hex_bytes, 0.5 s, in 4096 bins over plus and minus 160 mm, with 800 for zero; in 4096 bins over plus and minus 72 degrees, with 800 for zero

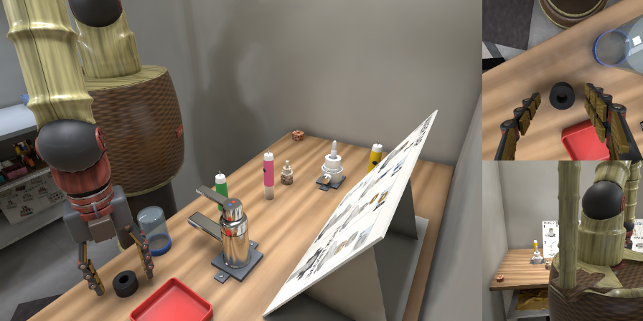R -254 440 378, 0 100 1, 87 0 49, 74. Base. Camera 477, -3 48 88, 100 6 0

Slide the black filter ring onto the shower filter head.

7F97FF87B800800800700800800800
